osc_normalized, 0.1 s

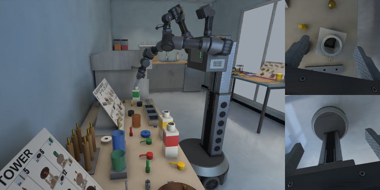R 367 -123 524, 0 0 -100, 0 -100 0, 110. L 645 -73 177, 36 -9 -93, -25 -97 0, 80. Base. Camera 772 1276 486, -13 -95 -29, -99 14 -1

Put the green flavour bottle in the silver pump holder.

[0.000, 0.000, 0.000, 0.000, 0.000, 0.000, -1.00, 0.005, -0.001, -0.082, 0.000, 0.000, 0.000, -0.45, 0.000, 0.000, 0.000]
